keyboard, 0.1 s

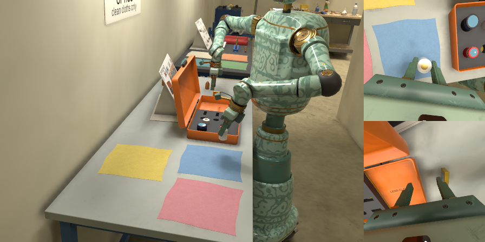R 219 623 1952, -1 100 0, 19 0 98, 60. L 203 600 1284, -29 94 18, 51 -1 86, 33. Base. Camera 726, 2 40 92, 100 -5 0

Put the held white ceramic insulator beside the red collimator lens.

R> a7 w21 e2 L> x33
